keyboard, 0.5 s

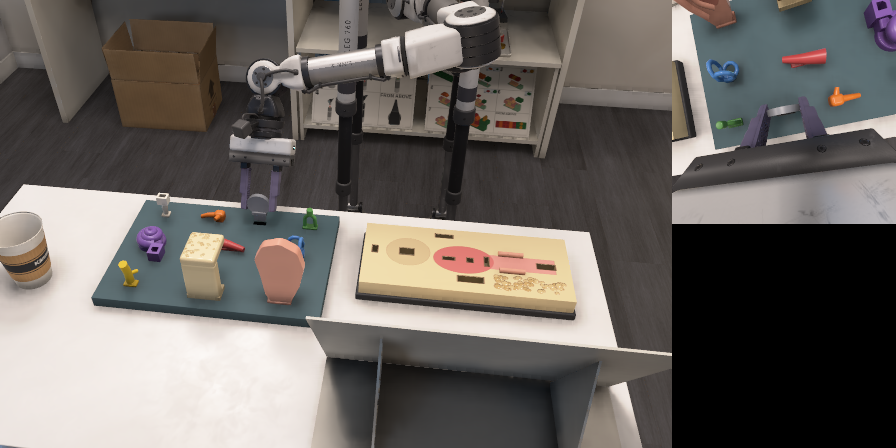R -139 747 921, -9 84 -54, -99 0 15, 40. Base. Camera 813, 0 65 76, 100 0 0

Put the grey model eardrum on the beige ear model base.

> d72 r52 s25 e17 x10
